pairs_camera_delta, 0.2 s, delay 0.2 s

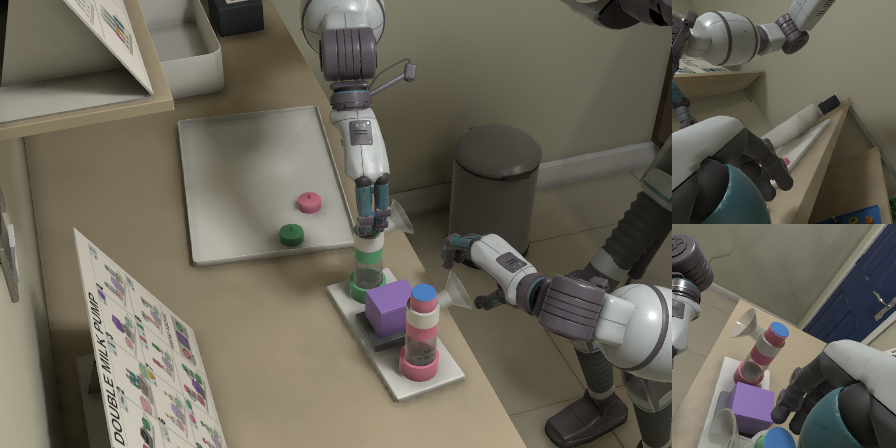R 53 -20 1637, 2 76 65, 8 64 -76, 38, tips 20 28 153, 34 86 155, 9 88 155. L 225 94 1726, -35 35 87, 53 84 -12, 62, tips 22 -16 153, 34 -99 155, 9 -99 155. Base. Camera 1213, -1 -77 -64

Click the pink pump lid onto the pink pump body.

R: position x=+0 y=-2 z=-2 grip=+6 thumb thumb_x=+2 thumb_y=-3 thumb_z=+0 index index_x=-1 index_y=+4 index_z=+0 middle middle_x=+0 middle_y=+2 middle_z=+0 | L: grip=-1 thumb thumb_x=+0 thumb_y=+1 thumb_z=+0 index index_x=+0 index_y=+0 index_z=+0 middle middle_x=+0 middle_y=+0 middle_z=+0 | base forward=+0 left=+0 turn_left=+0.0
